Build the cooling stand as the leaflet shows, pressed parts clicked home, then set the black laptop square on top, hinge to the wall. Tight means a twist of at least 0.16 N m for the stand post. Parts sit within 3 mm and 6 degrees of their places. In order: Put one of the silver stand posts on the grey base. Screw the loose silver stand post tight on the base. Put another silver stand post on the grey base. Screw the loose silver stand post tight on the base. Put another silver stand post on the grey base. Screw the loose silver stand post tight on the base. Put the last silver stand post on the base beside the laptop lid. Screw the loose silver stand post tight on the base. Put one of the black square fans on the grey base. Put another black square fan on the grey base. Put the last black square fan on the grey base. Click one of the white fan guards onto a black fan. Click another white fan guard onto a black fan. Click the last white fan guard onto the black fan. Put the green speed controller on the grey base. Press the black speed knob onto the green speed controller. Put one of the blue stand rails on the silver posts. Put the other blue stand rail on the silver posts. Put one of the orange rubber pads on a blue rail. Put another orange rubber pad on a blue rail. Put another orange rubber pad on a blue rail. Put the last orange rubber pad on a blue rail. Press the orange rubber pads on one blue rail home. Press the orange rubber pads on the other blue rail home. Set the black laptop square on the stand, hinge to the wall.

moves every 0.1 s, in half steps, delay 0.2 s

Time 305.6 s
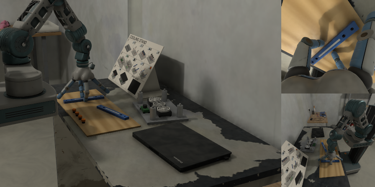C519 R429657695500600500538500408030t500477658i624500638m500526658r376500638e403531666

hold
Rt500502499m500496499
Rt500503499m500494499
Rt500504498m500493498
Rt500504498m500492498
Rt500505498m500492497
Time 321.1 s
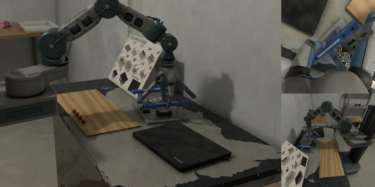C519 R528641635500600500474500597023t500478658i624500638m500520657r376500638e466539631

R500500500500500500500t500508497m500499501
R499498504t500506501m500496502
Rt500505504m500492501
Rt500504504
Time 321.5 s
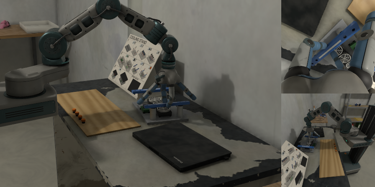C519 R528642634500600499474501597023t500482654i624500638m500524657r376500638e467539631

Rt500502503m500490499
Rt500503500m500490498
R499502504t500503496m500491496
R498500506t500498495m500495496
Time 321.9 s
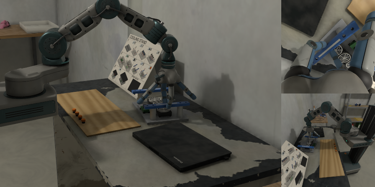C519 R528642634500600499474501597022t500479662i624500638m500520659r376500638e467539631

R499498504t500494496m500502498
R499496504t500498495m500506499
Rt500506494m500508499
R499502502t500510497m500502500
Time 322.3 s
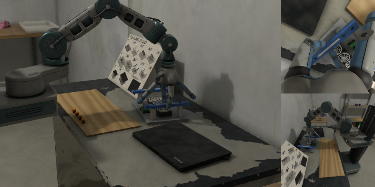C519 R528642635500600499474501597026t500474658i624500638m500518657r376500638e466539631

R499504502t500514499m500498500
R499504504
hold
R499502502500500500500m500498500
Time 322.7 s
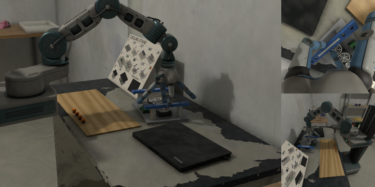C519 R528641635500600499475501597023t500480656i624500638m500522657r376500638e466539631

R499502504m500496500
Rm500494499
Rm500492498
Rt500507497m500490497
R498502506m500490495
R498500506m500489494
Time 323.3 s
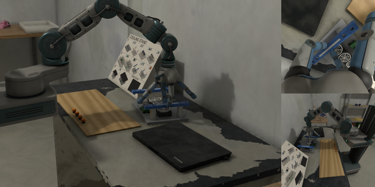C519 R528641634501600499475501597020t500481657i624500638m500521659r376500638e466538631

R498498508m500491495
R498498508500496500500m500492495
R497502510
R498506508502496501500m500495497
R498510508
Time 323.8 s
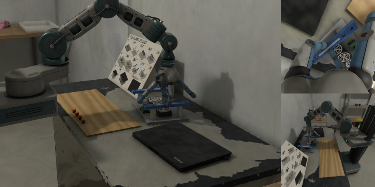C519 R528640635501600499474502597015t500482657i624500638m500516655r376500638e466538632

R499500502500500500500
R499500504m500507504
Rm500510505
Rm500507504
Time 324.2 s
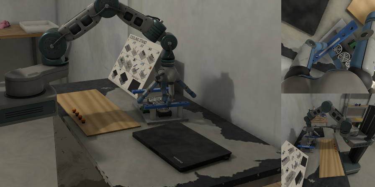C519 R528640635501600499474502597010t500486655i624500638m500515654r376500638e466538631

Rm500502501
hold
R498504506501498503500m500498499
R496502505
R496500505
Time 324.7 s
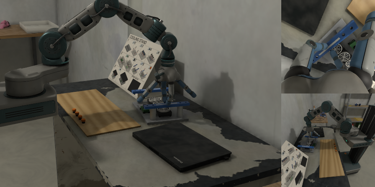C519 R528640635501600499474502597017t500486655i624500638m500521658r376500638e466538631

R494500504
R494502504
R494506504
R494508504
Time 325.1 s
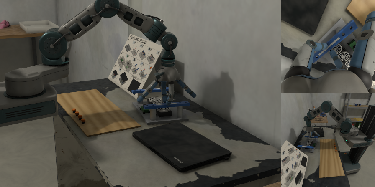C519 R528640635501600499474501596016t500485656i624500638m500520657r376500638e466538631

R494512504
R500500500500500500500
hold
hold
R499500502
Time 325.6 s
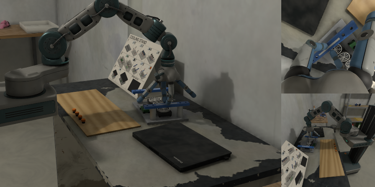C519 R528640635501600498474502596015t500486655i624500638m500520657r376500638e466538631

hold
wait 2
R499498504
hold
R498500506
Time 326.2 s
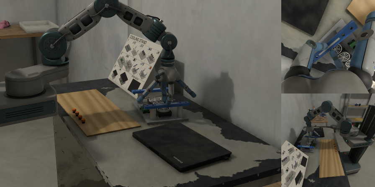C519 R528640635501600499474502596016t500486656i624500638m500520657r376500638e466538631

R498502506
R498504506
R498508506
R498512506
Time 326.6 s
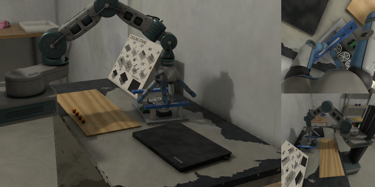C519 R528640635501600499474502597016t500485656i624500638m500520657r376500638e466538632

R499500502500500500500
R499498504
hold
hold
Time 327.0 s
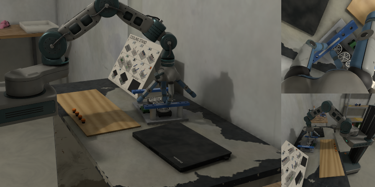C519 R528640635501600498474502597016t500485656i624500638m500520657r376500638e465537632

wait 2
R499500504
R498500506502498501500
hold
R499500504
hold
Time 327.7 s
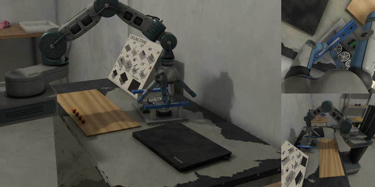C519 R528640635501600499474502597017t500484656i624500638m500520657r376500638e465537632

R499504504
R499508504
R499510504
R499500502500500500500
hold
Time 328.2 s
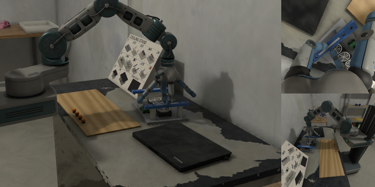C519 R528640635502600499474502597016t500485655i624500638m500520657r376500638e466538632

R499500504
hold
hold
hold
R499500504
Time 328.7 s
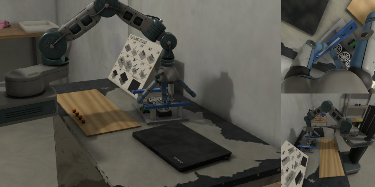C519 R528640635502600498474502597016t500485656i624500638m500520657r376500638e465537632

R498500506501500503500
R498498506
R496500505
hold
R496504505
R496508505
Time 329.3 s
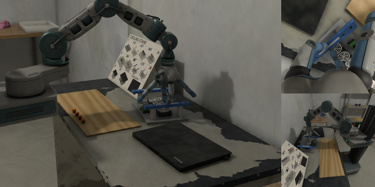C519 R528640635501600499474501597017t500484656i624500638m500520657r376500638e466537632

R496510505
R500500500500500500500
hold
hold
R499500502
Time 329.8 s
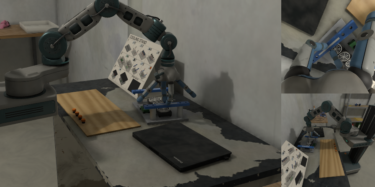C519 R528640635501600498474502597016t500485656i624500638m500520657r376500638e466537632

hold
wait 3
R499498502
R499498502500498500500
R497500501
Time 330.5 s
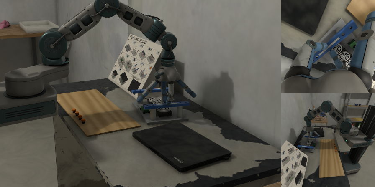C519 R528640635501600499475502597016t500485656i624500638m500520657r376500638e466537631

R497502501
R499506502
R499508502
R499512502
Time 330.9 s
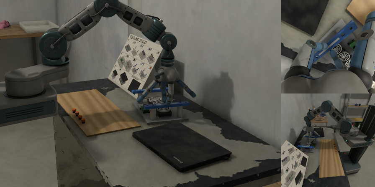C519 R528640635501600498474502597015t500486655i624500638m500520657r376500638e466537631

R499500502
hold
hold
hold
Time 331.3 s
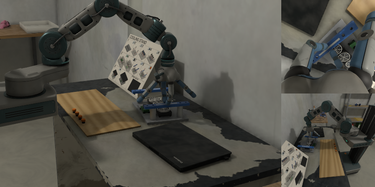C519 R528640634501600498474502597015t500486655i624500638m500520657r376500638e466537631

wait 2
R499500504
R499498504
R498498506
R498498508
R498502508
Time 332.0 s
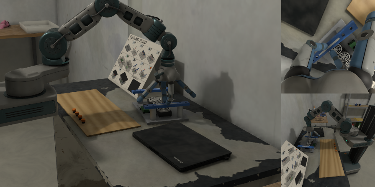C519 R528640635501600498474502597016t500486656i624500638m500520657r376500638e466537632

R498506506
R498508506502500501500
R500500500500500500500
R499500504
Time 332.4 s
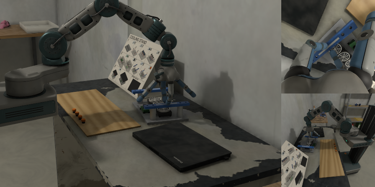C519 R528640635501600498474502597016t500485656i624500638m500520657r376500638e466537632

hold
hold
hold
hold
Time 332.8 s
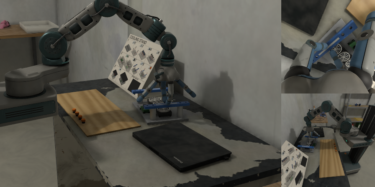C519 R528640635502600498474502597016t500485656i624500638m500520657r376500638e465537632

hold
R498500506502500501500
R498498506504498501500
R496500505
hold
R496502505
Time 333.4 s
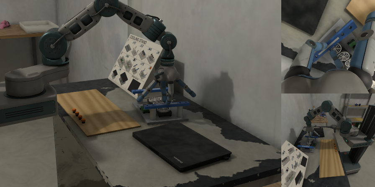C519 R528640635501600499474501597017t500484656i624500638m500520657r376500638e465537631

R496506505
R496510505
R496514505
R499500504
hold
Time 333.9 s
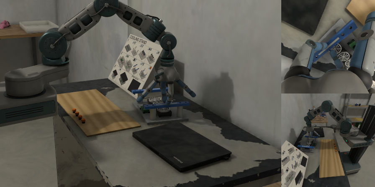C519 R528640635502600499474501597016t500485656i624500638m500520657r376500638e465537631

hold
hold
R499500504500500500500
hold
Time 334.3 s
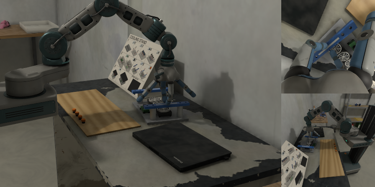C519 R528640635501600499474501597017t500484656i624500638m500520657r376500638e466537631

R496500505
R498500506
hold
R500500506
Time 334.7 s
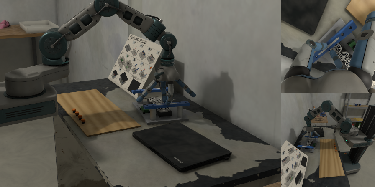C519 R528640635501600499474501597017t500484656i624500638m500520657r376500638e465537631

R500502506
R501506504
R501508504
R500500500500500500500
R501500504
hold
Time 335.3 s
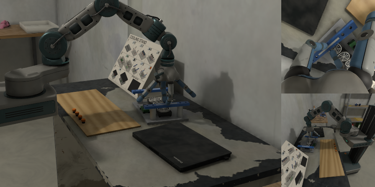C519 R528640635501600499474502597016t500485656i624500638m500520657r376500638e466537631

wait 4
R498500506
R498498506502498501500
R499500504
R497500501
